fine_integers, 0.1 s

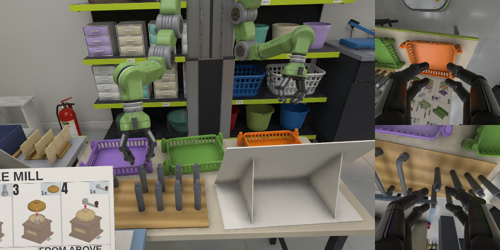R 635 -321 146, 34 5 -94, -16 99 0, 33, tips 18 -25 146, 18 25 147, -18 25 147, -18 -25 147. L 356 270 195, 29 -18 -94, 0 98 -19, 34, tips 18 25 147, 18 -25 147, -18 -25 147, -18 25 147. Base. Camera 1258 -190 613, -87 3 -50, 5 100 -3
63517,-32119,14591,-2230,27874,321,3350,1843,-2467,14632,1842,2482,14683,-1842,2482,14683,-1842,-2482,14685,35623,27036,19457,-393,28316,-2761,3393,1842,2532,14684,1842,-2461,14666,-1842,-2461,14666,-1842,2465,14665,0,0,0

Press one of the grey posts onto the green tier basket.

64272,-32011,12256,-2228,27865,317,2463,1843,-2171,14582,1842,2034,14583,-1842,2033,14583,-1842,-2033,14585,35665,27019,19444,-392,28328,-2750,3459,1842,2601,14682,1842,-2457,14678,-1842,-2457,14678,-1842,2460,14676,6,-2,-1
